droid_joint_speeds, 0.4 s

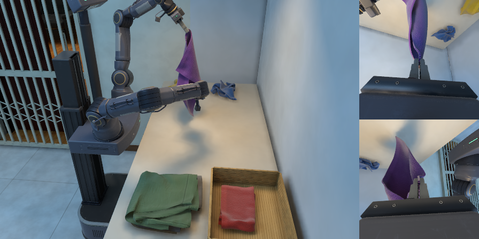R joints 14 58 51 80 -2 67 92, 454 66 225, -40 75 -53, -88 -47 0, 3. L joints -1 1 34 71 -42 89 -144, 442 224 539, 57 14 -81, -25 97 -1, 3. Torso joints 485. Base. Camera 582 -1415 973, -10 85 -52, 99 10 -1

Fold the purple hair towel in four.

[0.08, -0.51, -0.06, 0.27, -0.02, -0.02, 0.24, 1.00, 0.02, 0.13, -0.04, -0.11, 0.17, 0.29, 0.40, 0.98, 0.001, 0.000, 0.000, 0.000]
